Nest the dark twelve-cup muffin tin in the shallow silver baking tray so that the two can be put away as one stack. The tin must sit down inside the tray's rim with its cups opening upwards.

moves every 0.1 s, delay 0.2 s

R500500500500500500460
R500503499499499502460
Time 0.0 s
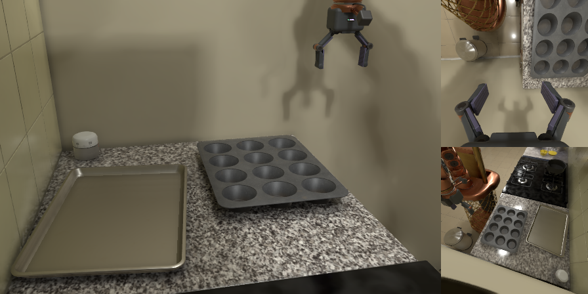C522 R569552500500600500402500482096e616479466

R500507498496498506460
R501515498492495512460
R500522497489493519460
R499527494487492524460
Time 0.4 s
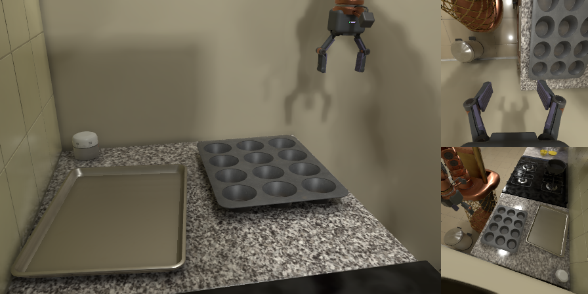C522 R569554499495600496402494480079e618479467

R499529492486493527460
R500531491485493528463
R500532490486494529500e550545540
R500533489487495530500e547552537
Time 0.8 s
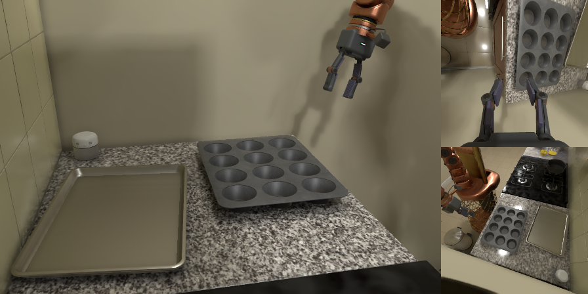C522 R569566497463590476413458474043e636485480

R500534488487497531500e544560535
R501533488487498532500
R501534488488500531500
R500533486489502530500
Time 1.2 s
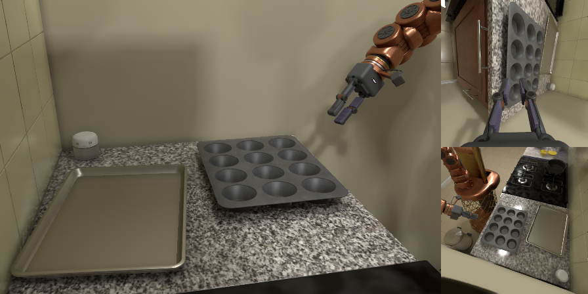C522 R568580492433561458441422481019e655506496

R498530488491503526500
R497526490494504520500
R495521493496504514500
R496514494498503509500
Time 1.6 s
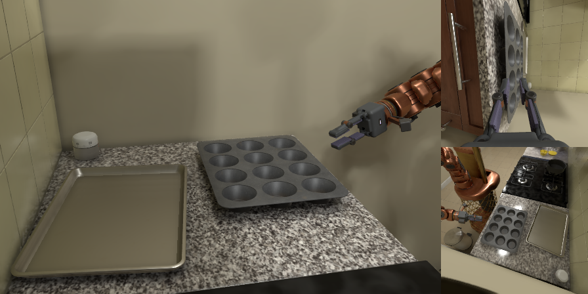C522 R568591487416527454473404493019e668539504

R497507496499501505500
hold
R500501500
R500501500500500499500
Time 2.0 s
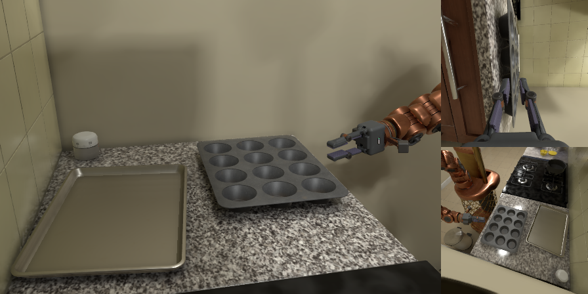C522 R566598484410511457489401498019e667551506

hold
R497502499
R492504496
R483506492e479501501
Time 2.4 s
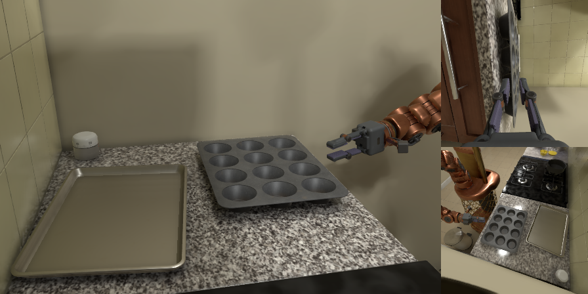C522 R566598484410512457488401498019e667550507

R476508488e468499502
R473507487e467499499
R476504488e470499498
R482502491e477499498
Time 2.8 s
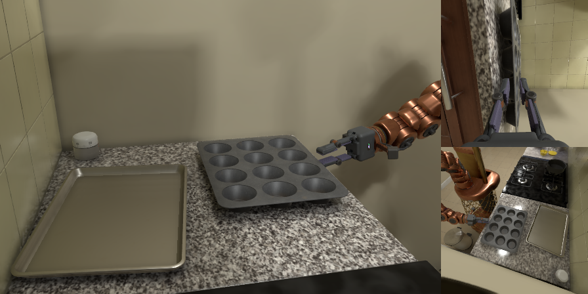C522 R558601481411512457488401498019e658551507

R488501494e485499498
R494500497e492500499
Re497499500
hold
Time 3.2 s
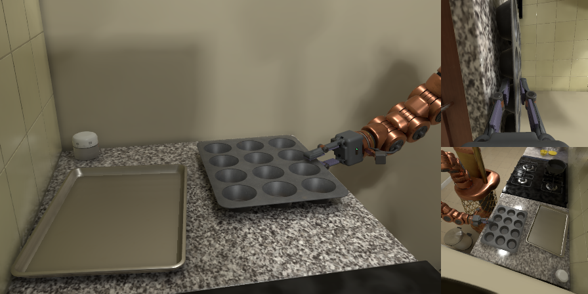C522 R551602477411512457488401498019e648550506

hold
hold
R500500501500500500480
hold
hold
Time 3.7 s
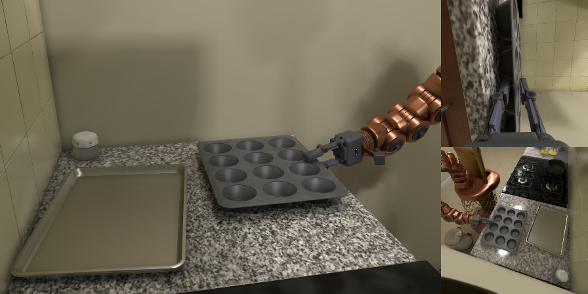C522 R551602477411512457488401498019e647550506

hold
hold
hold
hold
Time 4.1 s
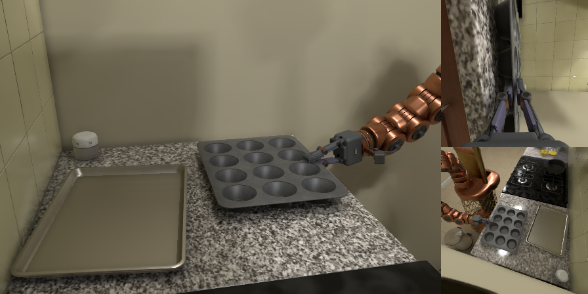C522 R551602477411511457489401498006e647550506

hold
R501500500
R501494499500500498500e499488501
R500485499500500499500
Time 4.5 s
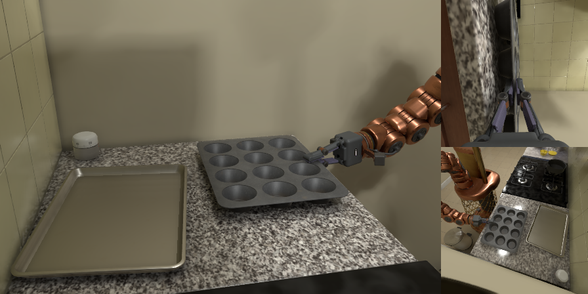C522 R551601477410509457491400498005e647552506

R499473499499500502500
R493464495499500505500e499481496
R477466486499501507500
R462476477499502508500
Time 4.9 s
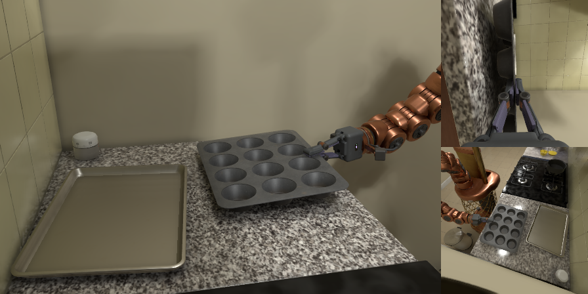C522 R550596477410507457493400499002e648548506

R453489472e452499483
R451496471499501503500e443499481
R450501470
R451501470499502502500
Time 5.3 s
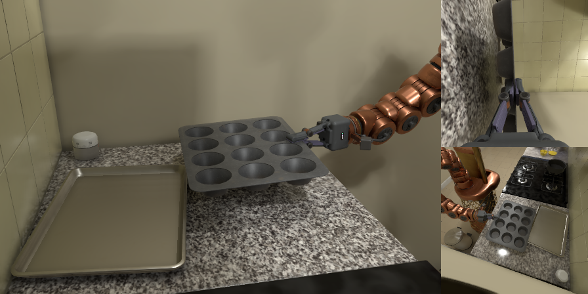C522 R537586469409502459498400499002e637543500

R451498470499502503500
R450500469499502503500
R450501470
R451501469499501503500e443501462
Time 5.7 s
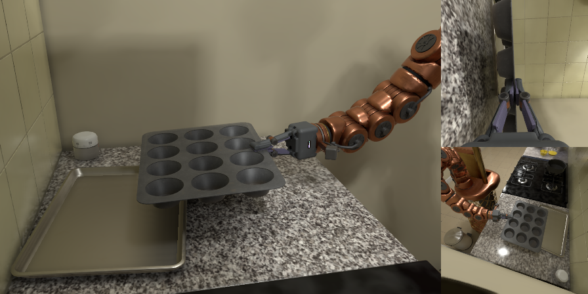C522 R515586457408503462498400499002e617544489

R451500470500502503500
R452500470500502502500
R456500472500501502500
R463498478499501503500
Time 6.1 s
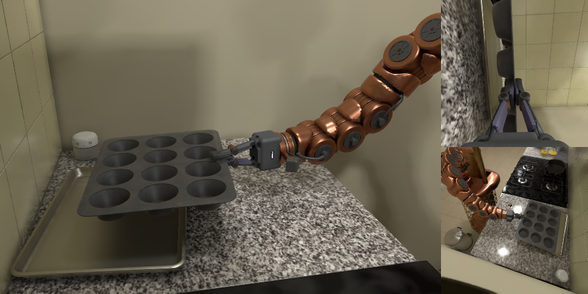C522 R494587445407502465498400500002e596544473

R475498484499501503500
R485498490500501503500
R493500495
R498499498
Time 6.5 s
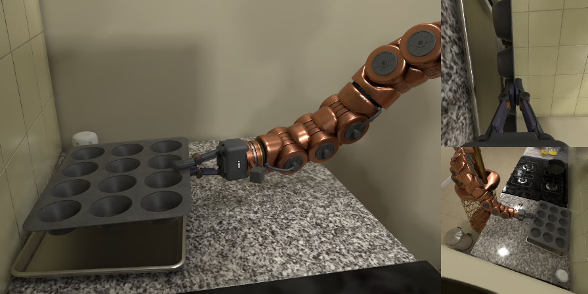C522 R478587436406502466498400500002e582545458

hold
R501497500499500504500
hold
R500499500
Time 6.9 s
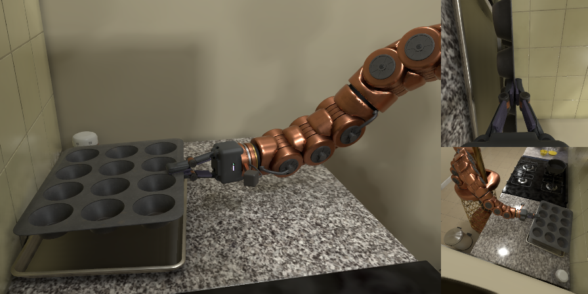C522 R476588435406502467498400499002e581546456

R500501500
R500504500500500502500
R500510501500500501500
R501514501500500499500
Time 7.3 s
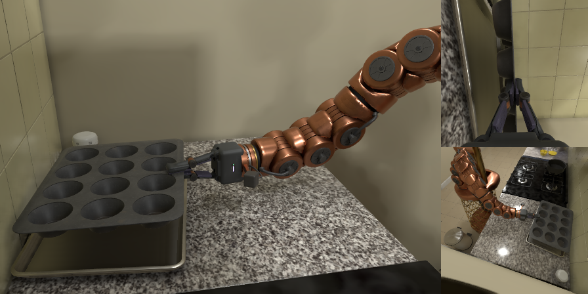C522 R476588434406501466499400500002e580547456

R501516501500500498500
R501513500500500499500
R500509500500500501500
R500505500
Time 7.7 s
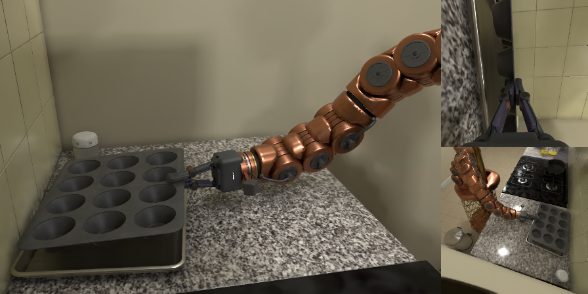C522 R476594435406505466494400500002e579549455

R500503500501500500500
hold
R501501500
hold
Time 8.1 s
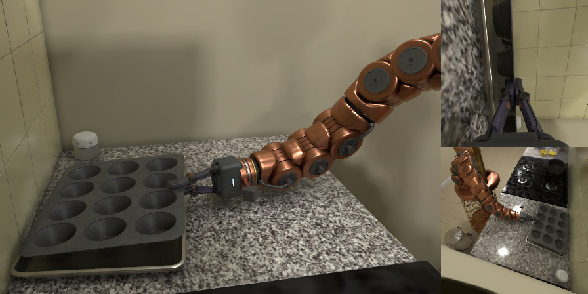C522 R476597435406505466495400500002e579551455

hold
R500501500501500493522
R499502500501500488500
R498503500502500484500
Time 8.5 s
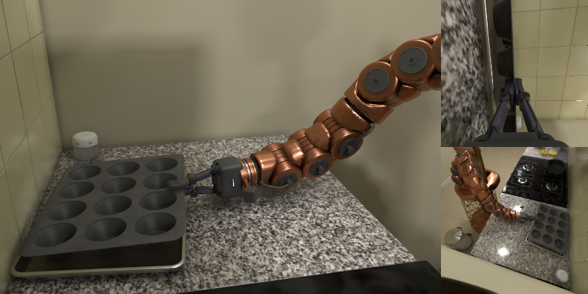C522 R476597435406505466495400500002e579552455

R498501500502500481500
R499500500502500479500
R499501500502500480500
R500501500502500483500
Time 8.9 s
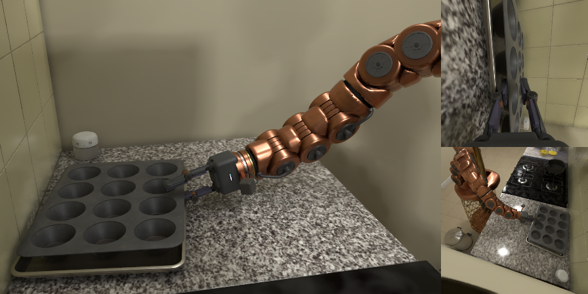C522 R476598434409524467475403498027e577542454

R501501500501500487500
R504499501500501493500
R509496501
R518492500
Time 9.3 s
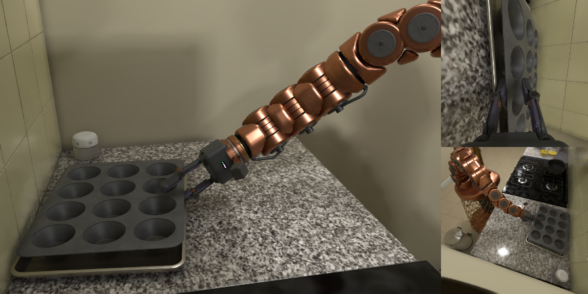C522 R475599434418546467452412496028e573531450

R525487502
R535483504e531479516
R541481504500499499500
R542481503
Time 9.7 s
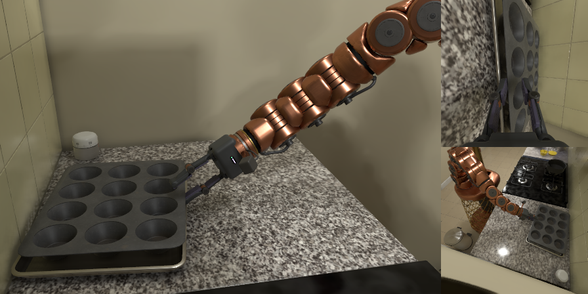C522 R482596435418548468451413496028e578526451

R540484503
R531486501
R520492501
R509496501
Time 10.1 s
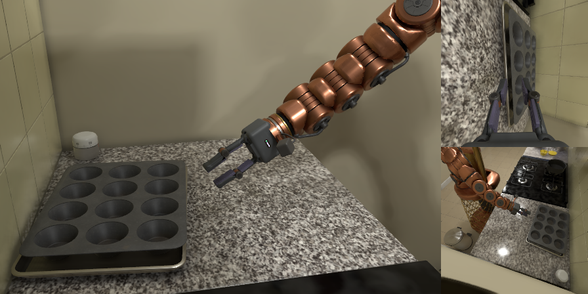C522 R496589437418548468451413496028e594517460

hold
hold
hold
hold
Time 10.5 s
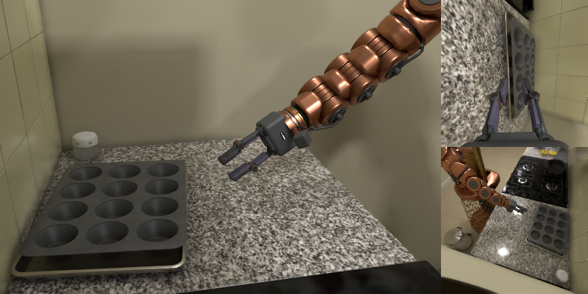C522 R504586437418548468450413496028e599515462

hold
hold
hold
hold
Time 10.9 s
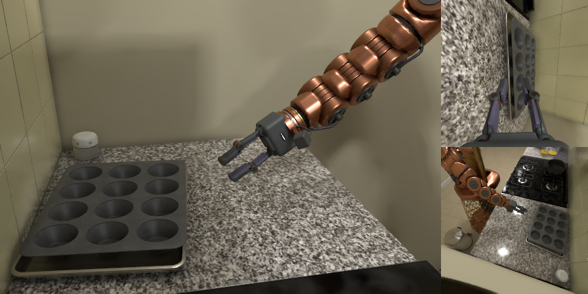C522 R504586437419548468450413496028e599515462

hold
hold
hold
hold
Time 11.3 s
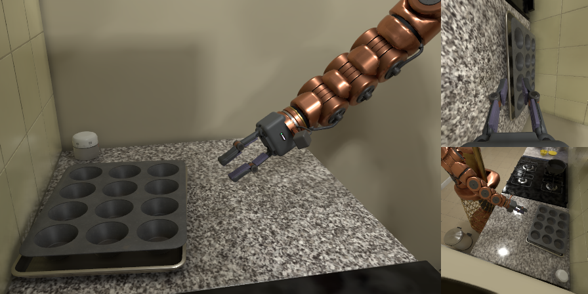C522 R504586437419548468450413496028e599515462

done
